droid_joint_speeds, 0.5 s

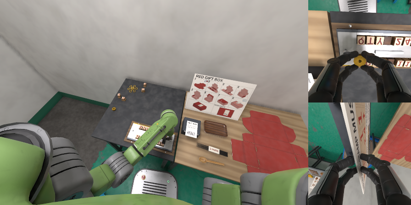R joints 101 -6 95 47 116 151 6, -17 -673 1248, -10 -36 -93, 98 14 -16, 0, tips 18 -7 146, 18 7 146, -18 7 146, -18 -6 146. L joints -37 -20 53 65 41 -121 -19, 378 -26 899, 1 1 -100, 14 99 1, 5, tips 19 11 146, 18 -10 147, -18 -10 146, -18 10 146. Torso joints 836. Base. Head 8 55. Camera 102 7 1673, 57 8 -82, 14 -99 0

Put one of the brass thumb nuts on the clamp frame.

[0.00, -0.01, 0.01, 0.00, 0.00, 0.00, 0.00, 1.00, 0.000, 0.000, 0.000, 0.000, 0.000, 0.000, 0.000, 0.000, 0.000, 0.000, 0.000, 0.000, -0.19, 0.12, -0.07, -0.12, -0.06, 0.11, 0.13, 0.96, 0.000, 0.000, 0.000, 0.000, 0.000, 0.000, 0.000, 0.000, 0.000, 0.000, 0.000, 0.000, 0.000, 0.000, 0.000, 0.000, 0.00, 0.00]
